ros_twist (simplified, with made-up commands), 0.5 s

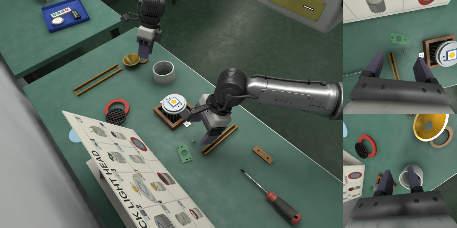R 576 -267 951, 38 2 -93, -75 -58 -32, 36. L 651 114 936, 38 -15 -91, -37 -93 0, 73. Base. Camera 917 358 1537, -32 -47 -82, -76 64 -7

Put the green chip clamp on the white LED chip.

right_twist: {linear: {x: -0.004, y: -0.019, z: -0.004}, angular: {x: 0.04, y: -0.07, z: 0.11}}
right_gripper: {position: 0.036}
left_twist: {linear: {x: 0.046, y: -0.006, z: -0.073}, angular: {x: -0.06, y: -0.17, z: 0.04}}
left_gripper: {position: 0.073}
cmd_vel: {linear: {x: 0.000, y: 0.000}, angular: {z: 0.000}}
